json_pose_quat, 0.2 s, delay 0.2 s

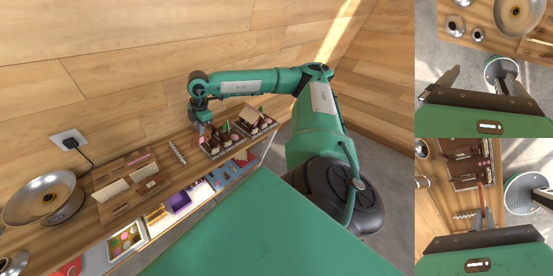R 484 -311 187, 0 0 -100, -100 6 0, 8. L 449 373 315, 0 0 -100, 0 -100 0, 110. Base. Camera 117 -51 600, 54 -44 -71, -63 -78 0
{"right": {"position": [0.484, -0.311, 0.187], "rotation": [0.001, 0.687, -0.727, 0.001], "gripper": 0.008}, "left": {"position": [0.449, 0.373, 0.315], "rotation": [0.001, 1.000, 0.000, -0.002], "gripper": 0.110}, "base": [0.000, 0.000, 0.000]}

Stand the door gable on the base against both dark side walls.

{"right": {"position": [0.486, -0.404, 0.173], "rotation": [0.005, 0.684, -0.730, 0.001], "gripper": 0.006}}
